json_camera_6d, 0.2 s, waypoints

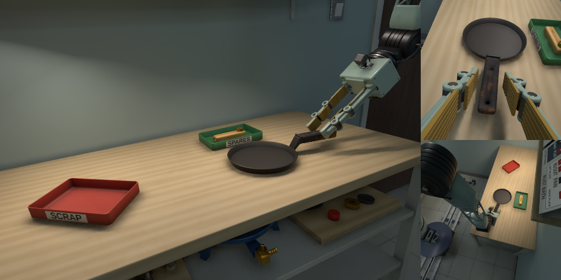R 336 -41 745, -68 73 4, -28 -31 91, 50. Camera 1115, -8 -94 -34
{"arm": {"position": [0.336, -0.041, 0.745], "rotation": [-0.679, -0.608, -0.412, -0.277, -0.308, 0.910], "gripper": 0.050}}

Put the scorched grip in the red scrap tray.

{"arm": {"position": [0.334, -0.035, 0.747], "rotation": [-0.679, -0.608, -0.411, -0.272, -0.312, 0.910], "gripper": 0.050}}
